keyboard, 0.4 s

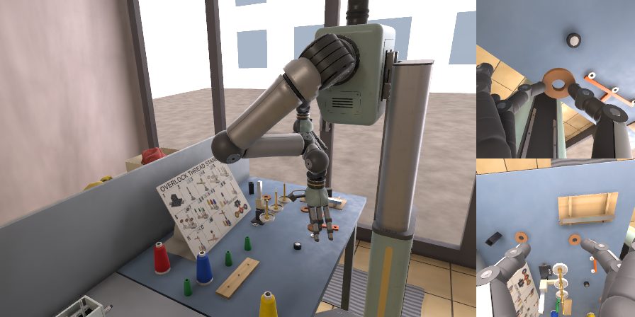R 284 454 1401, 0 100 0, 85 0 -52, 69, tips 0 -44 145, 23 103 129, 0 43 147, -23 100 132. L 241 583 946, 1 100 1, -9 -1 100, 29, tips 0 26 144, 23 -86 141, 0 -21 145, -23 -86 141. Base. Camera 701, -2 33 94, 100 5 0

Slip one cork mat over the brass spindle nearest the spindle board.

R> w1 x1 L> a64 r41 w51 i1 q16 x15 index 0 4 2 ring 0 1 1
